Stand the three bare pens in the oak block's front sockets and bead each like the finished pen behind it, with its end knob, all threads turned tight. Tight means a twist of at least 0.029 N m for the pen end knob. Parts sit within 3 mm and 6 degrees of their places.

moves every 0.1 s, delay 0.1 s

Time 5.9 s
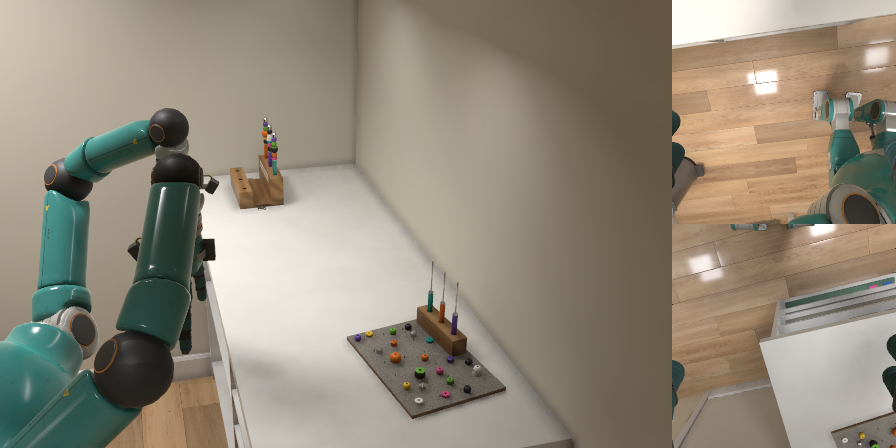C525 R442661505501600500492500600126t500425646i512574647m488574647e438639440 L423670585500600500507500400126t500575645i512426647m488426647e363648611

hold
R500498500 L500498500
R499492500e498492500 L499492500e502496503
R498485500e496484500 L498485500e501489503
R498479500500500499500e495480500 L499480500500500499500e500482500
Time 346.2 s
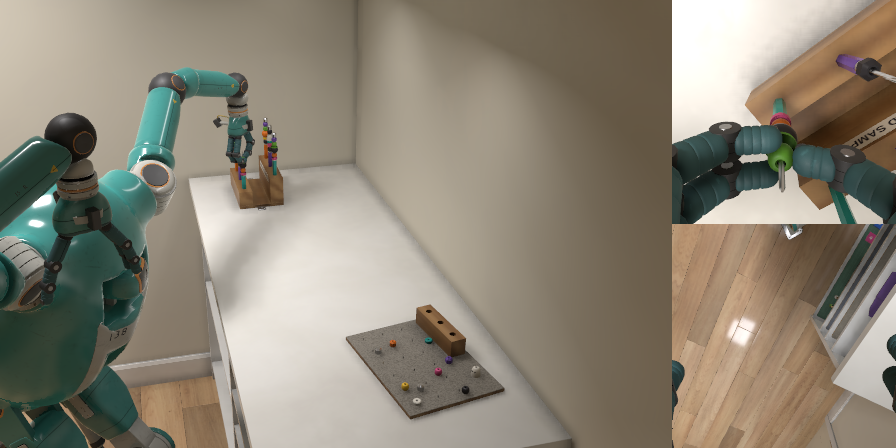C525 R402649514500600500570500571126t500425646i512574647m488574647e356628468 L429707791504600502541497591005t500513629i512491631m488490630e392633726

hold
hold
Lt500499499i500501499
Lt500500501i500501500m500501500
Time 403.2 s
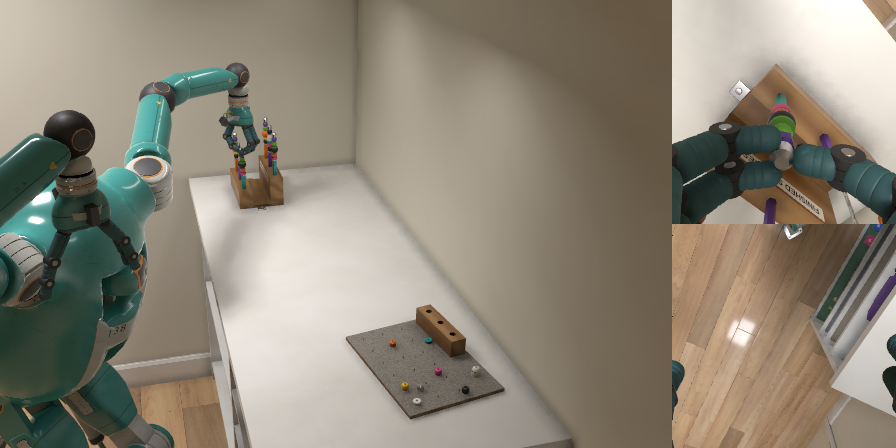C525 R401649517500600500571500571126t500425646i512574647m488574647e355628472 L428700792500600500418500558006t500514630i512490631m488492631e384641732

Lt500495498i500504499m500500499
Lt500497499i500502499
L500500500500504500500i500502499
L501500501500523500500t500498499i500503499m500502499
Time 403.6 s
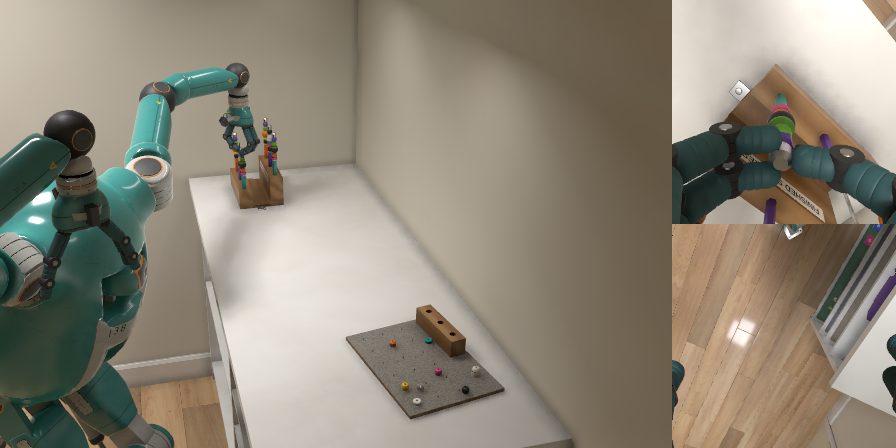C525 R401649517500600500571500571126t500425646i512574647m488574647e355628472 L428700792500600500419500558004t500512629i512491631m488491630e384641732

L501500501500543500500
L501500501500553500500t500497499
L502500501501555500500t500497498i500503498m500503498e499507502
L502500501501555500500t500496498i500504498
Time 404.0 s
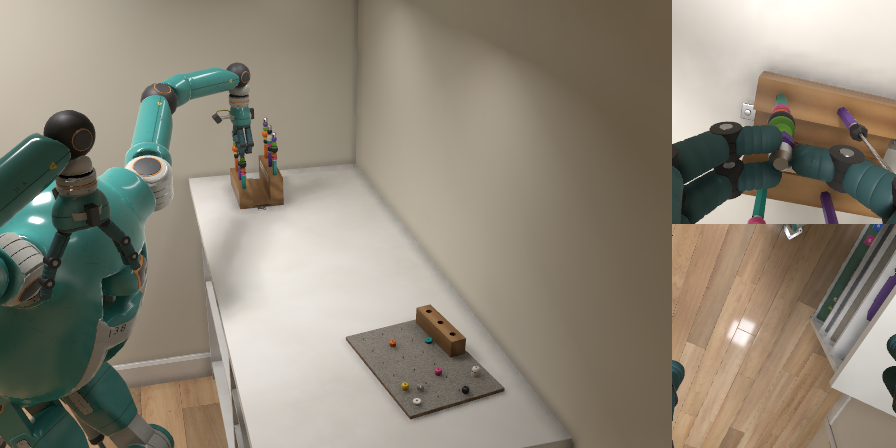C525 R401649517500600500571500571126t500425646i512574647m488574647e355628472 L429700792500600500469500595004t500512629i512491631m488492630e384642732

L501500500500556500500
L501500499500555500500t500495498i500505498m500504499
L502500499500555499500e498506502
L502500499500555499500
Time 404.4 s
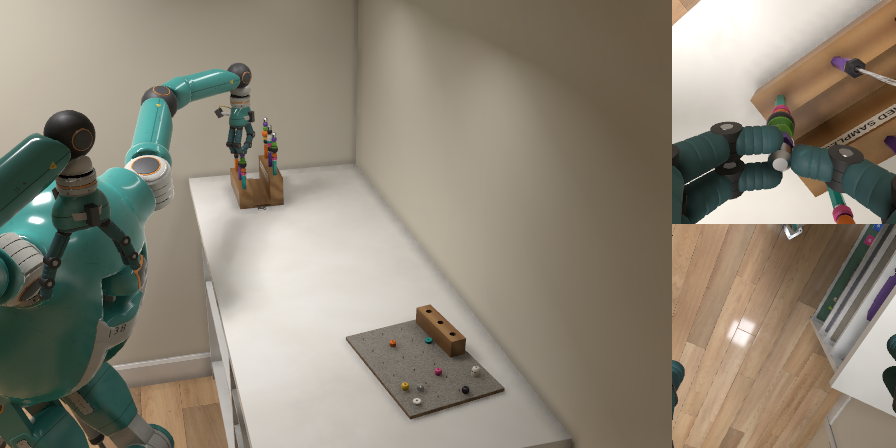C525 R401649517500600500571500571126t500425646i512574647m488574647e355628472 L430700792500600500550500586003t500512629i512491630m488492630e384644733

L501500499500555500500
L500501498501555500500e497504501
L501501498500555500500
L500500498500555500500
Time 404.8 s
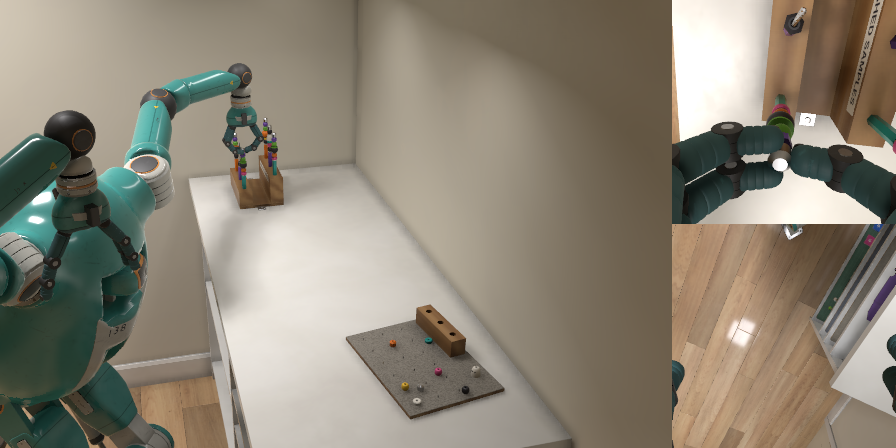C525 R401649517500600500571500571126t500425646i512574647m488574647e355628472 L430700791500600500598500521002t500511629i512492631m488492630e383646733

L500500498500555500500e497505501
L499501499500555499500
L499501499500555499500
L498500499500555500500e497504500
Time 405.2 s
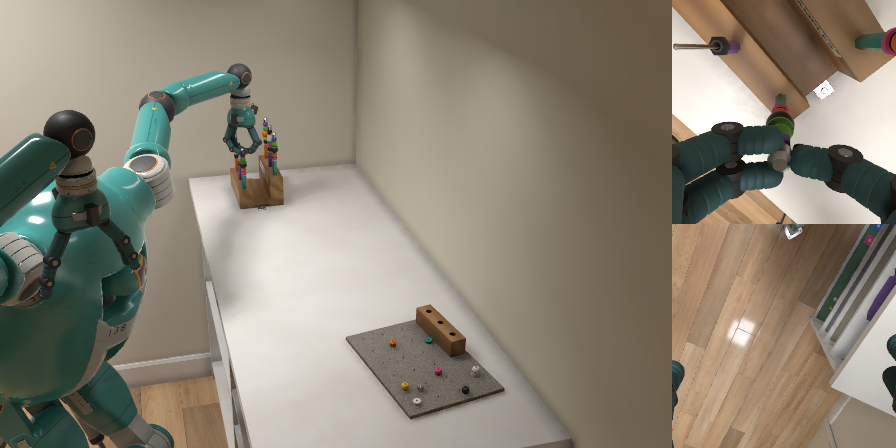C525 R401649517500600500571500571126t500425646i512574647m488574647e355628472 L430700791500600500582500442002t500511629i512492631m488492630e382648734

L498500499500555500500
L498501499500555500500
L498501499500555500500e497504500
L498500500500556500500
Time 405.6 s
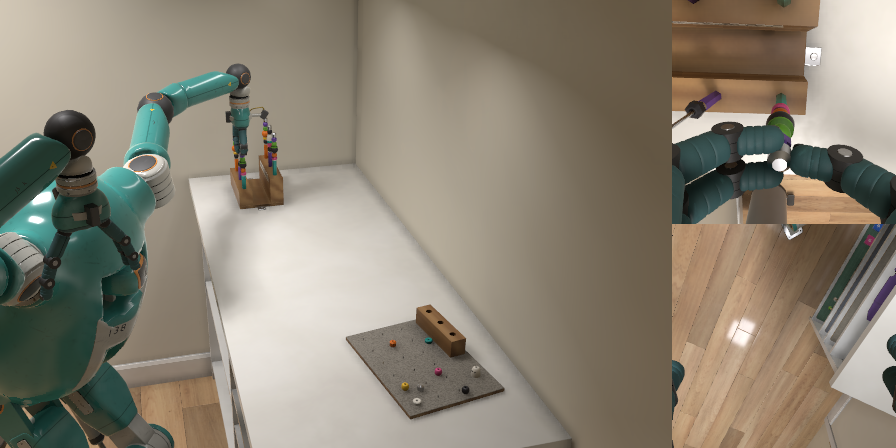C525 R401649517500600500571500571126t500425646i512574647m488574647e355628472 L429700790500600500512500401002t500511629i512492631m488493630e381649734

L498500500500552499500
L499500500500532499500
L500500500500511500500
Lt500498499i500503499m500502499
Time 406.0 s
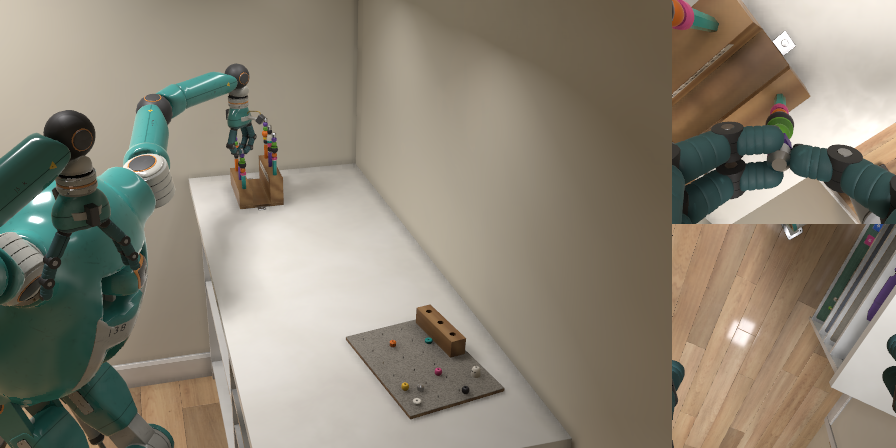C525 R401649517500600500571500571126t500425646i512574647m488574647e355628472 L429700790500600500454500411002t500511629i512492631m488493630e380650734

hold
hold
Lt500499499i500501499m500500499
Lt500503500i500496499m500495500
Lt500505500i500494499m500493500
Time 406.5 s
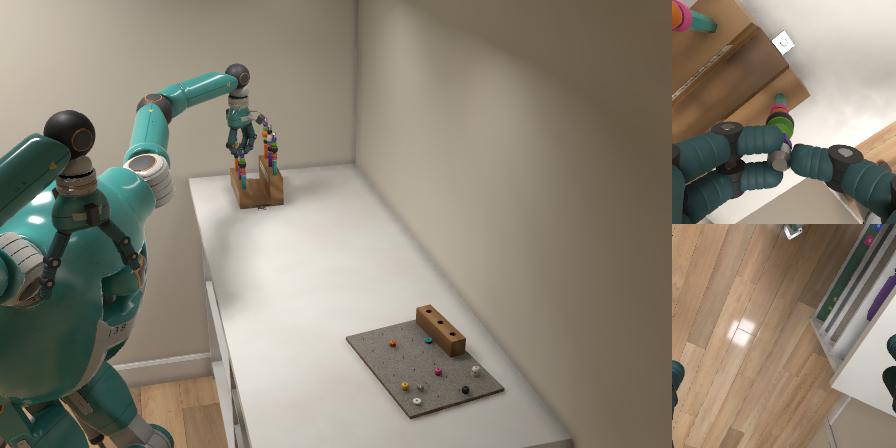C525 R401649517500600500571500571126t500425646i512574647m488574647e355628472 L429700790500600500454500411003t500512629i512491631m488492630e380650734

Lt500505501i500494500m500493501
Li500495500m500494500
Lt500501500m500496500
Li500499500m500499500
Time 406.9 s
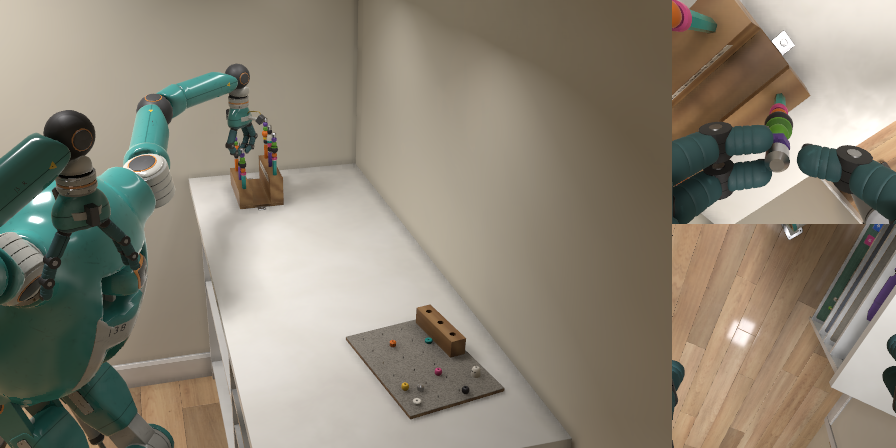C525 R401649517500600500571500571126t500425646i512574647m488574647e355628472 L429700790500600500454500411014t500517630i512485630m488485631e380650734

L500500500500496500500t500503500i500497500m500497500
L501500500500476500500e500503500
L501500500500454500500
L502500500500444500500
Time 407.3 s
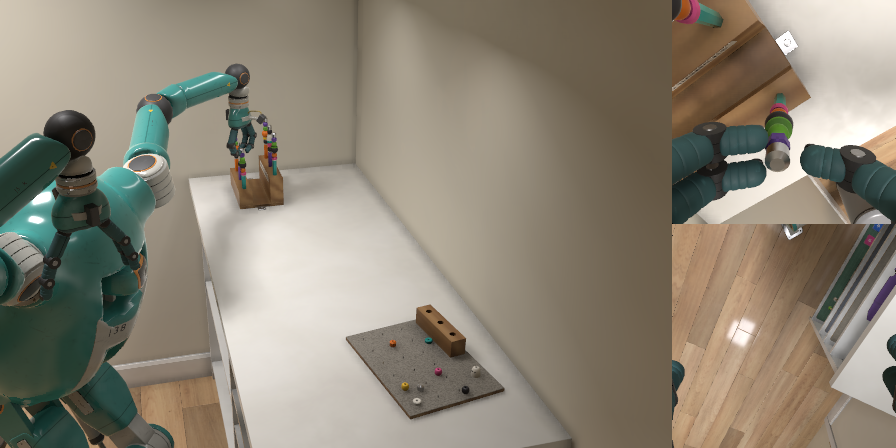C525 R401649517500600500571500571126t500425646i512574647m488574647e355628472 L429700790500600500468500405020t500519629i512482630m488482630e380650734

L502500500500443501500t500501500
L502500500500443501500e503498500
L502500501500442500500
L502500502500442500500
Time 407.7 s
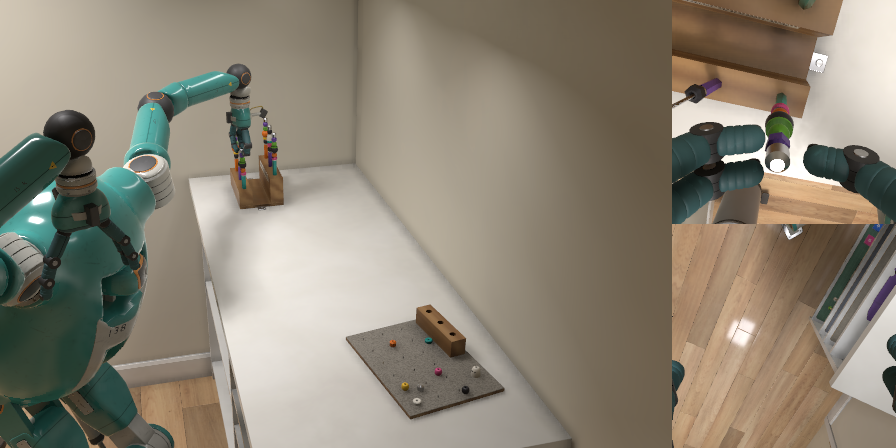C525 R401649517500600500571500571126t500425646i512574647m488574647e355628472 L430700790499600500550500413022t500520629i512481630m488481631e381648734

L501500502500442500500e503498500
L501500502500443500500
L500500502500442500500
L500500502500442500500e502497500
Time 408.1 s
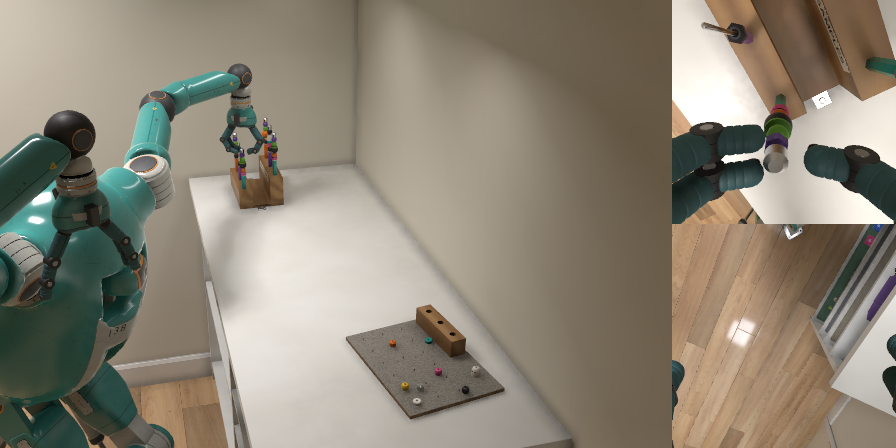C525 R401649517500600500571500571126t500425646i512574647m488574647e355628472 L430700791500600500598500482022t500520629i512481630m488481631e383647734

L500500501500443500500
L499500501500442500500
L498500502500442501500e502497499
L498500501499442500500
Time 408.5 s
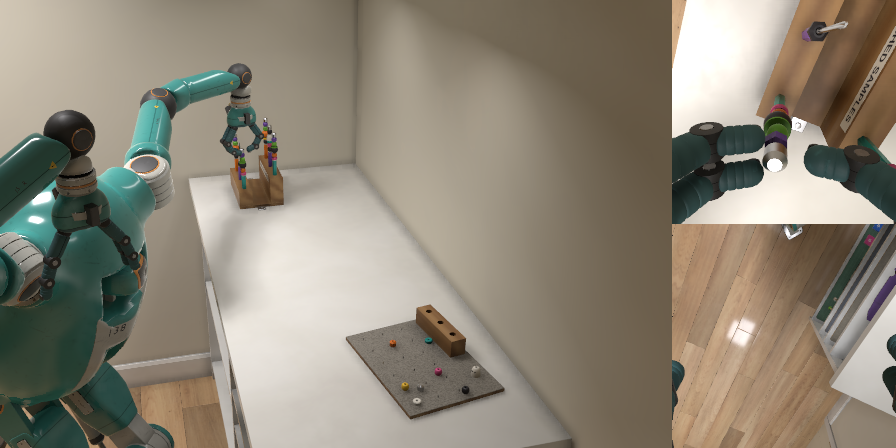C525 R401649517500600500571500571126t500425646i512574647m488574647e355628472 L430700792500600500577500564022t500520629i512481630m488481631e383645733

L499500501500442500500
L498499501500442500500
L499499500500442500500e500497499
L498500499500442500500
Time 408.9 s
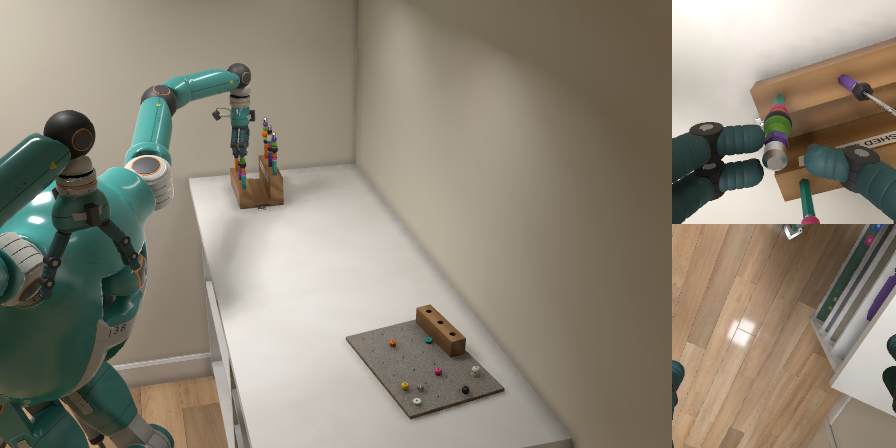C525 R401649517500600500571500571126t500425646i512574647m488574647e355628472 L429700792500600500500500600022t500520629i512481630m488481631e384643733

L498500499500442500500
L498500499499442500500
L499500498499443500500e501496499
L500500499500442500500
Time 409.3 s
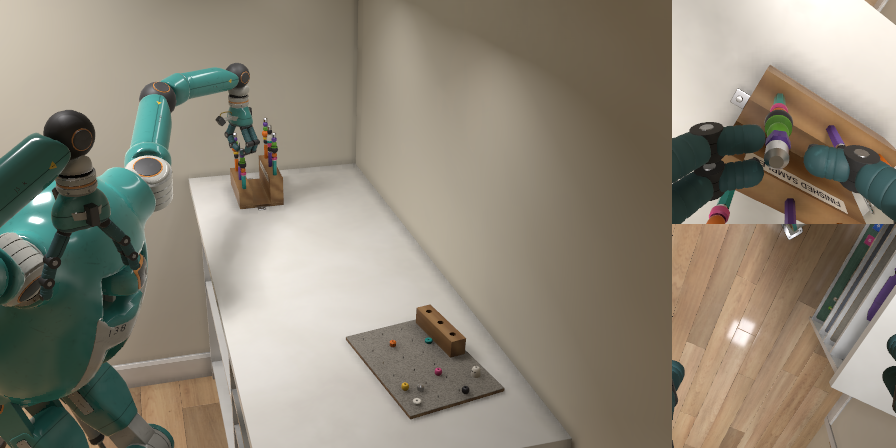C525 R401649517500600500571500571126t500425646i512574647m488574647e355628472 L428700792500600500424500565022t500520629i512481630m488481631e384640732

L500500498500442500500t500499500
L500499498500442500500t500497499i500502499m500502499e501493498
L501499498500446500500t500496500i500503500m500503500
L501500499500467500500t500496500i500504500m500505500
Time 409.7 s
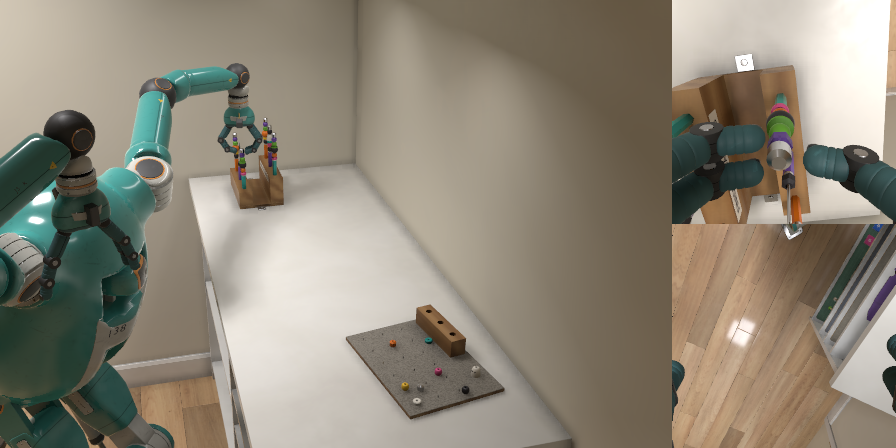C525 R401649517500600500571500571126t500425646i512574647m488574647e355628472 L428700791500600500402500483021t500519629i512482630m488481630e384638731

L500500500500488500500t500497501i500504501
L500500500t500497500i500504500m500505500
Lt500497500i500505500m500505500
Lt500497500i500505500m500505500
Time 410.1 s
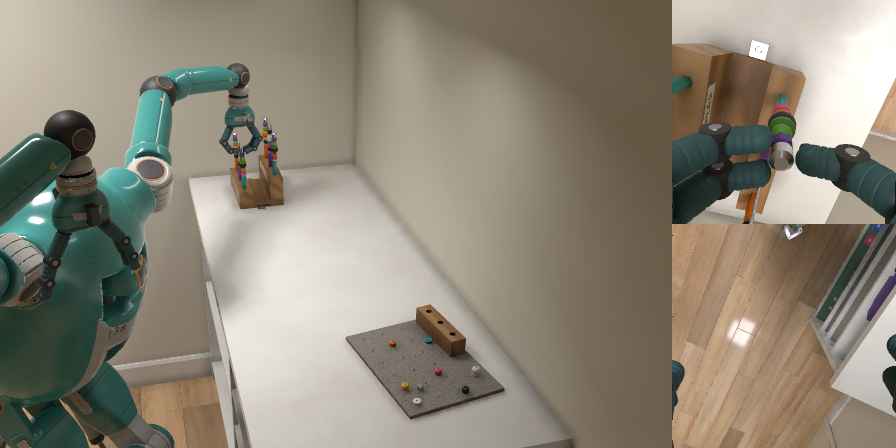C525 R401649517500600500571500571126t500425646i512574647m488574647e355628472 L428700791500600500411500454012t500515630i512486631m488486630e385636730

Lt500497500i500505500m500505500
Lt500499500i500505500m500505500
Li500501500m500501500
Lt500498498i500501499m500501499
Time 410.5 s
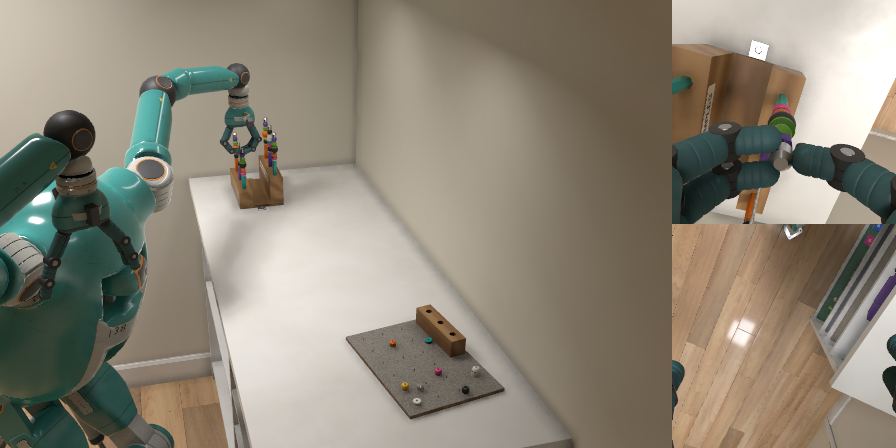C525 R401649517500600500571500571126t500425646i512574647m488574647e355628472 L428700791500600500411500454005t500513630i512491631m488491631e385636730

Lt500495496i500503497m500503497
Lt500494496i500504497m500504497
hold
Lt500494497i500504498m500505498
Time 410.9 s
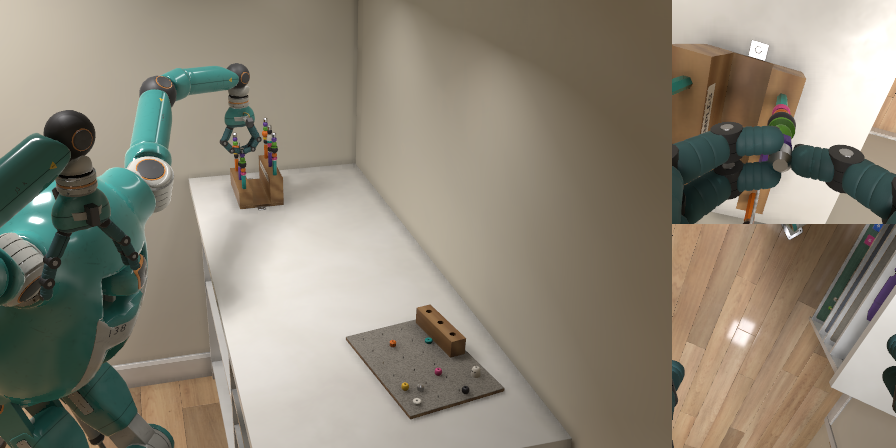C525 R401649517500600500571500571126t500425646i512574647m488574647e355628472 L428700791500600500411500454003t500512628i512492630m488491630e385636730

hold
Li500504498
hold
L500500500500504500500
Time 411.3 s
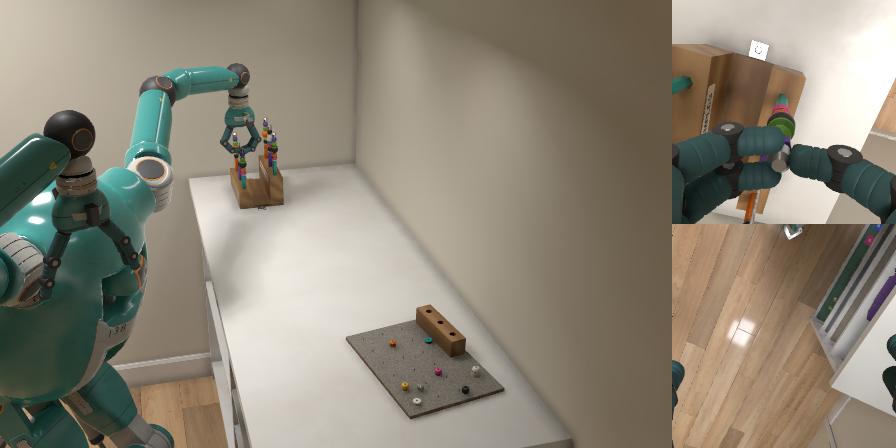C525 R401649517500600500571500571126t500425646i512574647m488574647e355628472 L428700791500600500411500454002t500511628i512492629m488491630e385636730

L500500501500524500500
L499500502500545500500
L499500502500555500500
L500500502500557500500
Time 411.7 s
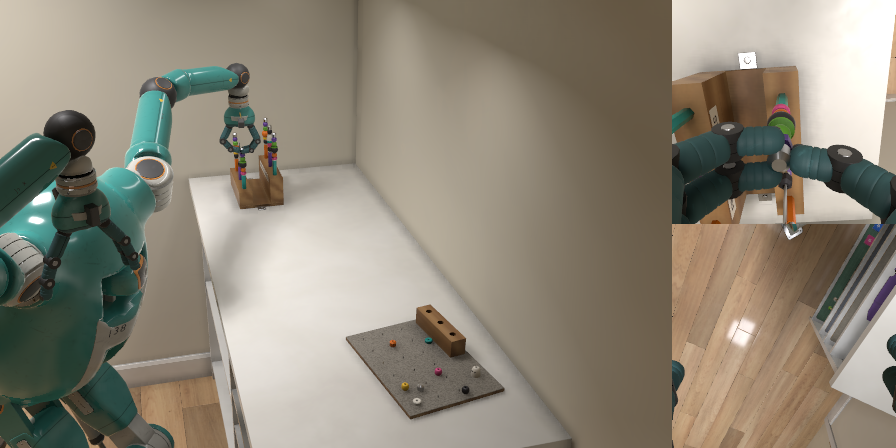C525 R401649517500600500571500571126t500425646i512574647m488574647e355628472 L428700791500600500400500498002t500511628i512492630m488492630e385637731

L500500502500557500500e499508503
L501500502500557500500
L501500501500558500500
L501500501501558500500e499507503
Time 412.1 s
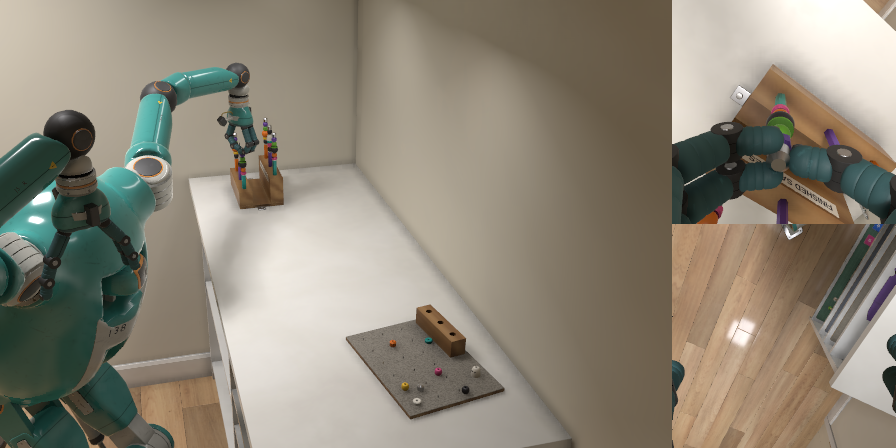C525 R401649517500600500571500571126t500425646i512574647m488574647e355628472 L429700792500600500433500575001t500511628i512492630m488492630e384640732

L501500501501557500500t500496498i500505498
L502500500500557500500t500497499m500501500
L502500500500557500500e500507502
L502501500500558500500i500505498
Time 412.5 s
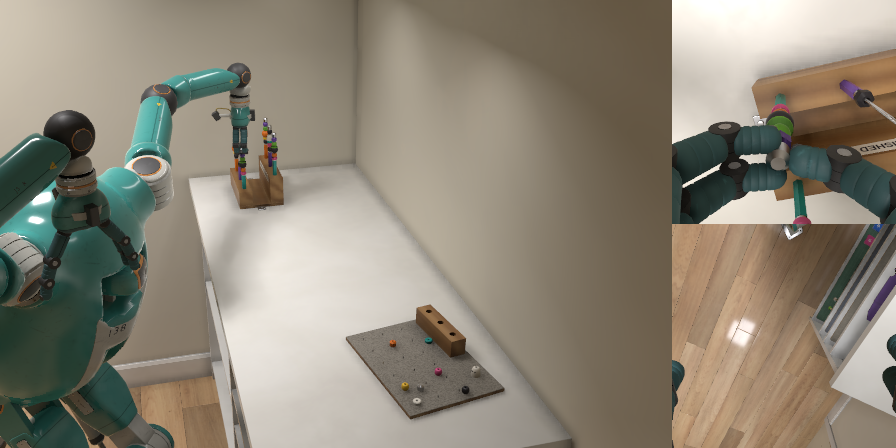C525 R401649517500600500571500571126t500425646i512574647m488574647e355628472 L429700792500600500513500599001t500511628i512490631m488495629e384643732

L501501499500558500500t500496498i500506498m500501499
L501500499500557500500
L501500499500557499500e497506501
L501500498500557499500t500496498m500501499
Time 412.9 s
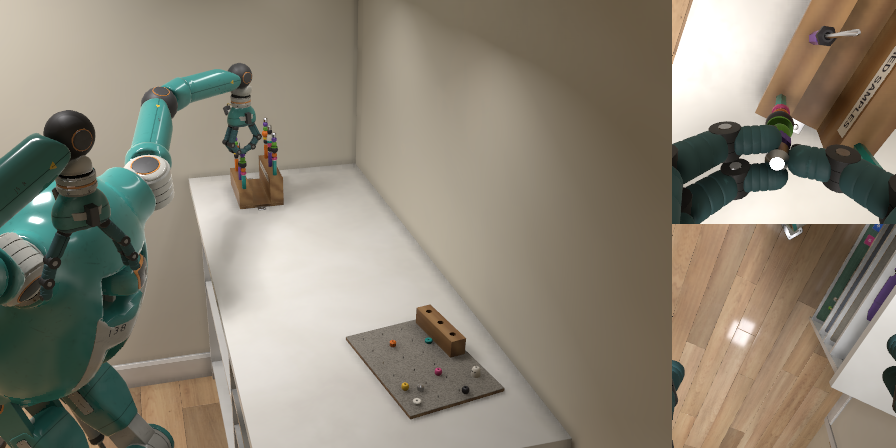C525 R401649517500600500571500571126t500425646i512574647m488574647e355628472 L430700792500600500584500554000t500510628i512490631m488495629e384645733

L500501498500557500500t500495498i500507497
L499501499500557500500e498505501
L499500499500557500500t500495497
L499500499500557499500i500508496
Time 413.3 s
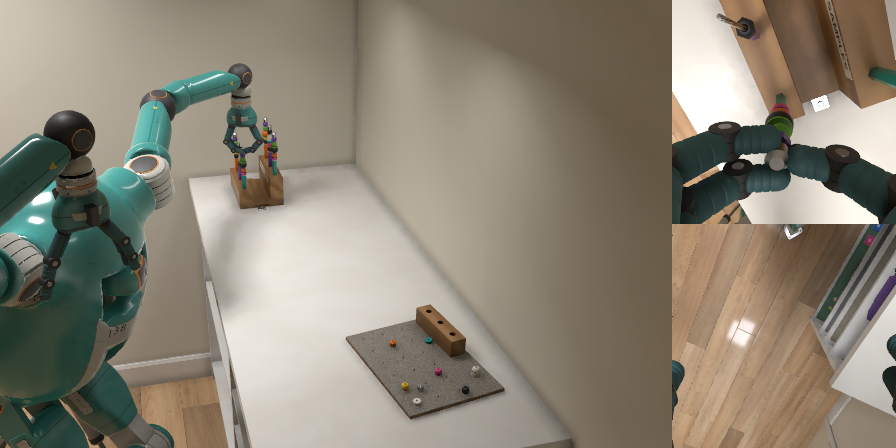C525 R401649517500600500571500571126t500425646i512574647m488574647e355628472 L430700791500600500596500472000t500510629i512490631m488497628e383647733

L498501499500558499500e496505501
L498501499500558500500m500501500
L498500499500557500500
L498500499500557500500e498504501
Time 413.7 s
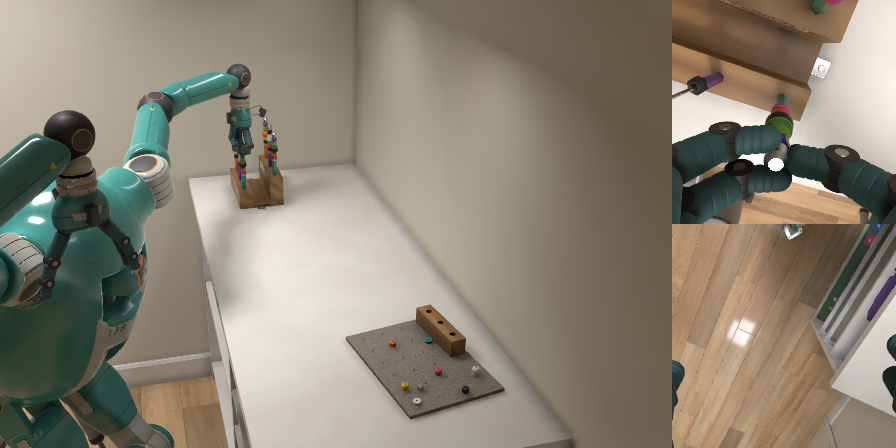C525 R401649517500600500571500571126t500425646i512574647m488574647e355628472 L430700790500600501541501409000t500509628i512490631m488498628e381648734

L498501500499557500500
L498501500499554500500
L499501500500534500500
hold
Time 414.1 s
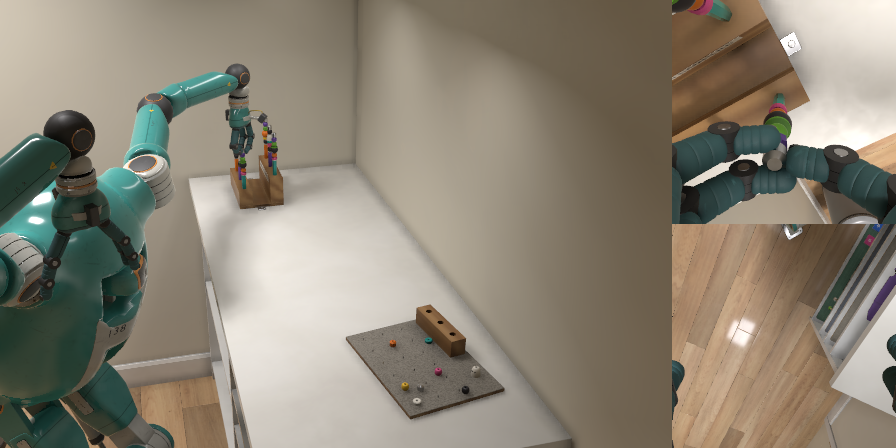C525 R401649517500600500571500571126t500425646i512574647m488574647e355628472 L429700790500600500464500407000t500509628i512490631m488500627e381649734

L500500501500502500500
hold
hold
Lt500495498i500509497
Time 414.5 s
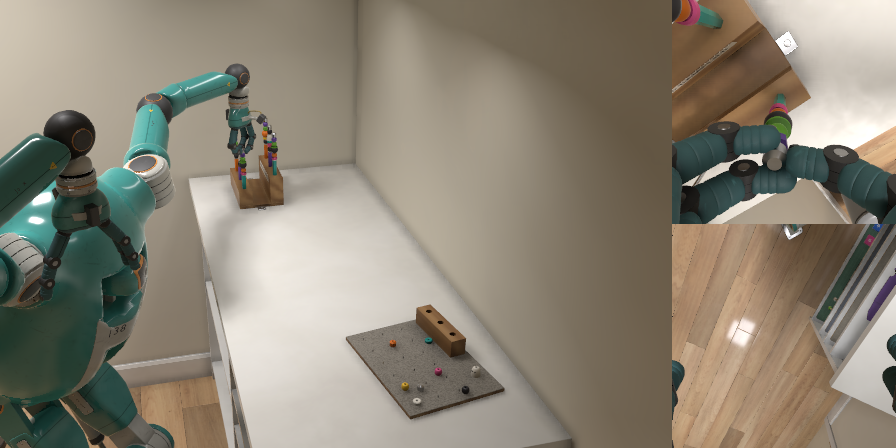C525 R401649517500600500571500571126t500425646i512574647m488574647e355628472 L429700790500600500460500409000t500509628i512490631m488500627e380649734

Lt500498499i500505498m500494502
Lt500504501i500499499m500488503
L500501500t500509502i500494499m500485503
Lt500509502m500483504
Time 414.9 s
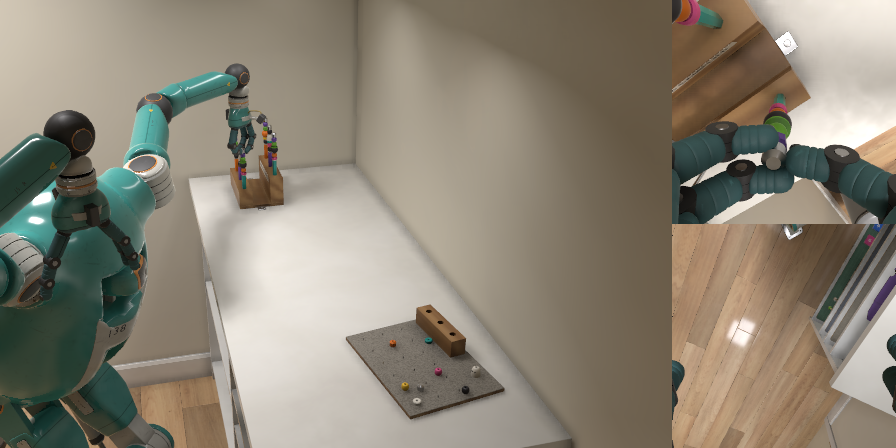C525 R401649517500600500571500571126t500425646i512574647m488574647e355628472 L429700790500600500460500408001t500511628i512488631m488497627e380649734

Lt500506501i500495500m500485504
Lt500502500m500492502
Li500499500m500499500
Li500501500
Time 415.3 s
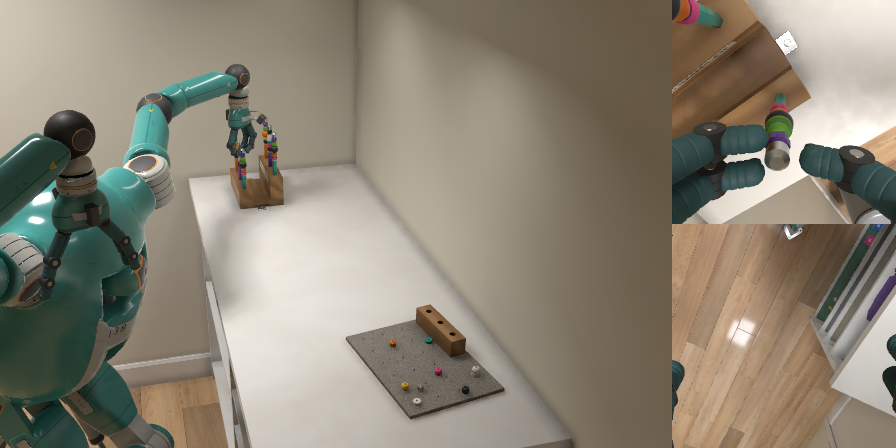C525 R401649517500600500571500571126t500425646i512574647m488574647e355628472 L429700790500600500460500409018t500518630i512483631m488482631e380649734

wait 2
L501500501t500499500
L502500501
Lt500495500i500505500m500505500
hold
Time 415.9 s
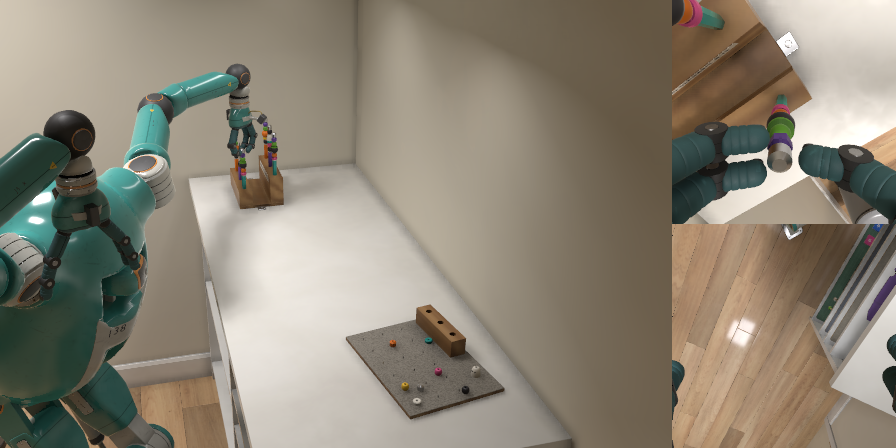C525 R401649517500600500571500571126t500425646i512574647m488574647e355628472 L429700790500600500460500409016t500517630i512484631m488483631e381649734

Lt500496500i500505500m500505500
Lt500497500i500505500m500505500
Lt500497500i500505500m500505500
Lt500501500i500505500m500502500
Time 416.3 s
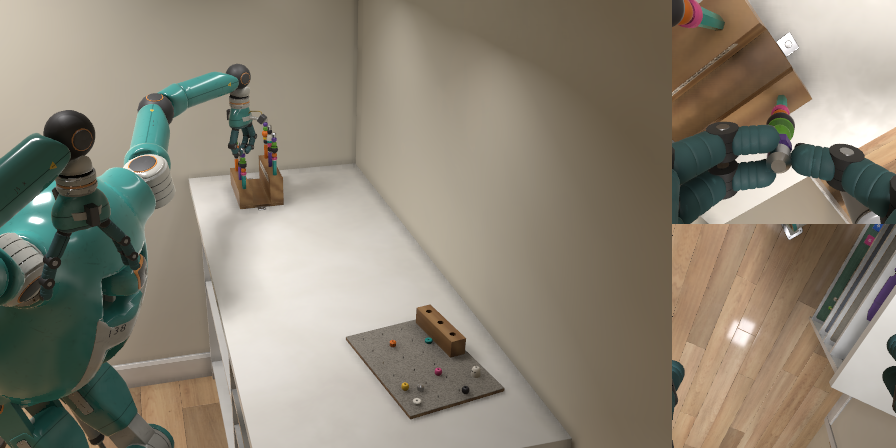C525 R401649517500600500571500571126t500425646i512574647m488574647e355628472 L429700790500600500460500409006t500512630i512490631m488489631e381649734

Lt500500499i500501499
hold
hold
L500500501500504500500
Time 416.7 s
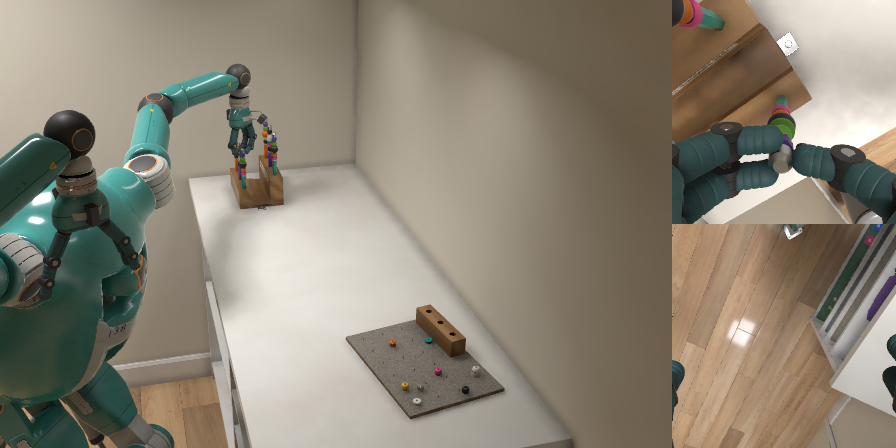C525 R401649517500600500571500571126t500425646i512574647m488574647e355628472 L429700790500600500460500409005t500513630i512491631m488490631e381649734

L500500501500507500500
L500500500500505500500
hold
L500500500
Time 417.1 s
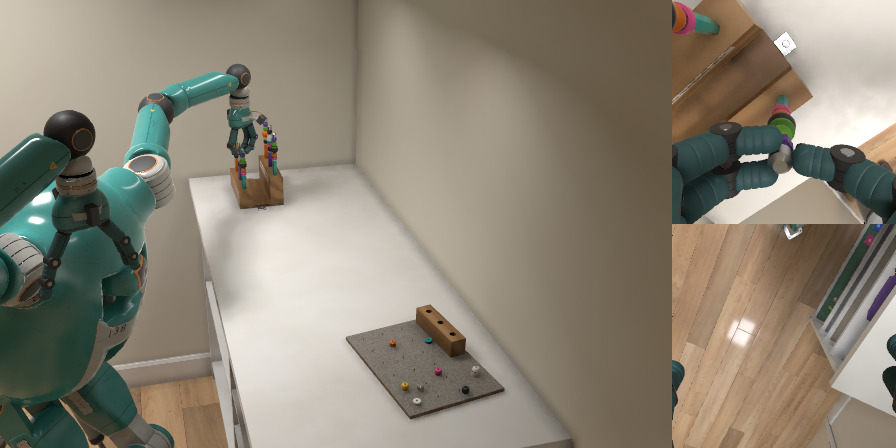C525 R401649517500600500571500571126t500425646i512574647m488574647e355628472 L429700791500600500453500412005t500513629i512491631m488490631e381649734

Lt500501500i500499500m500499500
Lt500503500i500497500m500497500
Lt500504500i500496500m500496500
Lt500505500i500495500m500495500
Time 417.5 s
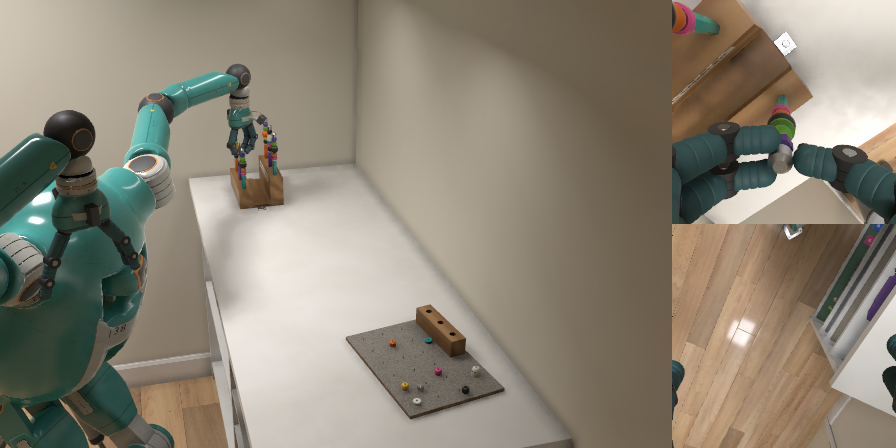C525 R401649517500600500571500571126t500425646i512574647m488574647e355628472 L429700791500600500453500412009t500515630i512489631m488488631e381649734

Lt500502500i500495500m500496500
Lt500501500
hold
hold
hold
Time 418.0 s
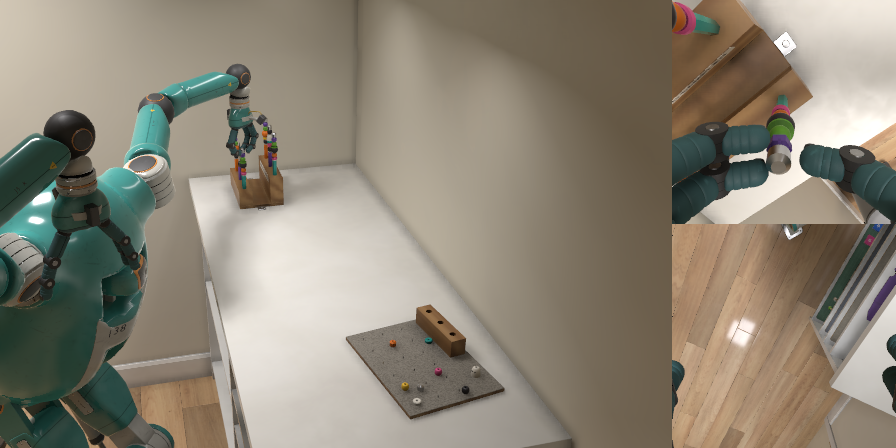C525 R401649517500600500571500571126t500425646i512574647m488574647e355628472 L429700791500600500453500412017t500518630i512484631m488483631e381649734

hold
L500499500t500503500i500496500m500496500
L500497500
L501489499t500503500e502499500
L504480496500499500500t500498500i500502500m500502500e503496500
L513477484500493500500t500498500
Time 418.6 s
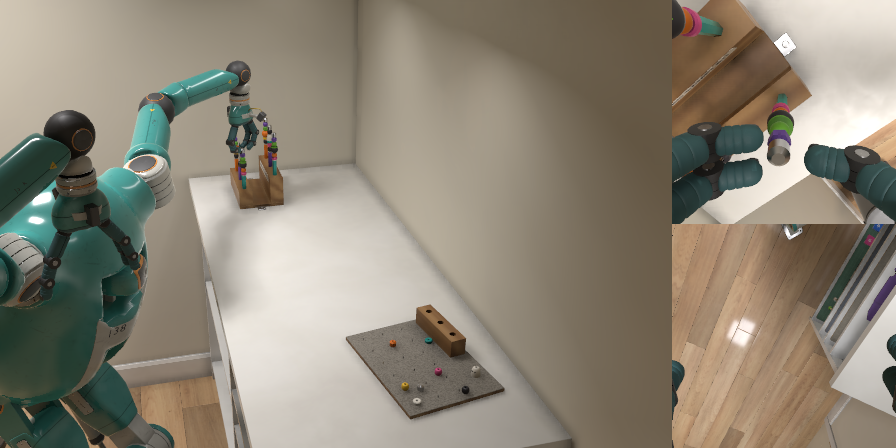C525 R401649517500600500571500571126t500425646i512574647m488574647e355628472 L430697790500600500454500411023t500521629i512480631m488480631e382649734

L523480472500488500500
L530487463500484500500
L533493459500482500500e501489497
L531499456500482500500e502489497
